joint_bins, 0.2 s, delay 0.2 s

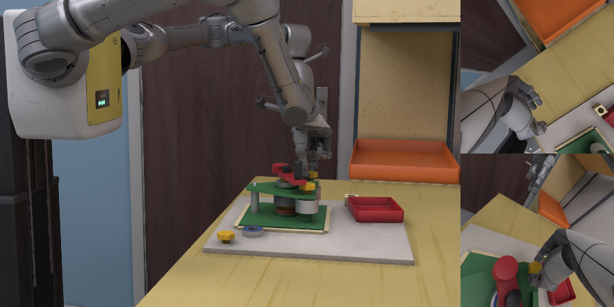R joints 109 36 -130 101 -2 2 112, 593 43 113, 2 0 -100, 36 93 1, 15, tips 15 28 134, 17 70 136, 6 47 75, -11 44 67. L joints 64 83 -59 125 99 -80 146, 544 289 189, 0 -71 -71, 0 -71 71, 34, tips 15 -26 134, 26 -76 136, 7 -75 135, -11 -43 72. Torso joints 743. Base. Camera 675 -1395 411, -18 97 -18, 98 18 0

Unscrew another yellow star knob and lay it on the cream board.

119 107 138 78 118 211 66 1 128 128 128 128 128 128 128 128 127 128 129 126 128 128 128 128 128 128 128 84 128 128 128 128 128 128 128 128 128 128 128 128 128 128 128 128
